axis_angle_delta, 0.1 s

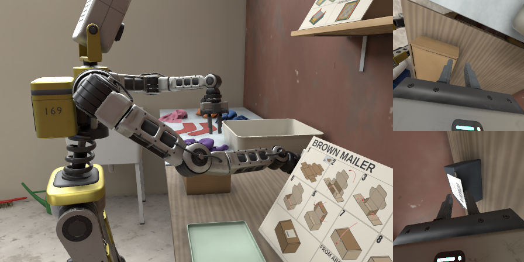R 759 -255 87, 91 -15 -37, -37 6 -93, 29. L 518 171 164, -1 -20 -98, 100 -7 0, 28. Base. Camera 40 -1064 484, 30 93 -23, 95 -31 0

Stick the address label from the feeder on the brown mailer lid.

right position: 0.5 0.0 -0.2
left position: 0.0 0.0 0.0
